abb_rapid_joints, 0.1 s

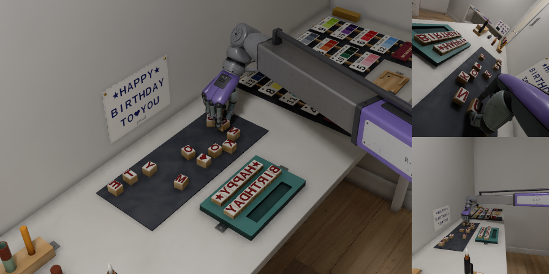R joints 10 87 320 36 -97 -105, 811 -31 837, 0 0 -100, -11 99 0, 9, tips 16 25 122, 16 65 123, 7 33 80, -8 30 73, -17 31 64. Torso joints 584. Base. Camera -36 766 1743, 58 -51 -64, -67 -74 -2
MoveAbsJ [10.2,86.7,320.2,35.8,-97.2,-105.3], vmax, fine, tool0;
g_MoveTo 8.9;
Set_thumb [15.8,25.0,122.0];
Set_index [15.6,64.9,122.6];
Set_middle [6.7,32.9,80.4];
Set_ring [-8.4,29.8,72.8];
Set_little [-16.5,30.9,63.5];
Set_torso [583.7];
Set_base [0.0,0.0,0.0];

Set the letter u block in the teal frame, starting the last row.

MoveAbsJ [10.1,88.4,303.6,36.4,-96.2,-100.9], vmax, fine, tool0;
g_MoveTo 0.0;
Set_thumb [15.8,37.1,119.0];
Set_index [17.1,54.1,120.8];
Set_middle [6.7,31.9,76.4];
Set_ring [-8.4,28.8,68.8];
Set_little [-15.5,29.9,59.5];
Set_base [0.1,-0.1,0.0];
